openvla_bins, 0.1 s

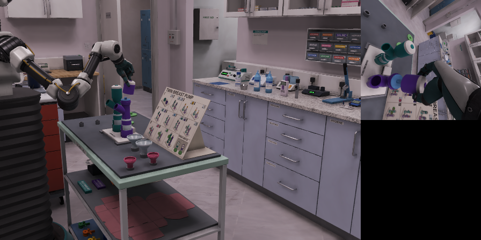R -268 -191 1874, 40 88 25, -3 -26 97, 49, tips 14 14 125, 24 77 125, 7 79 125, -10 43 56, -22 42 51. Base. Camera 613, 0 -97 -26

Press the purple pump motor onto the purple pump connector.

128 129 128 128 128 128 93 128 128 128 128 128 128 128 128 128 128 128 128 128 128 128 128 128 128
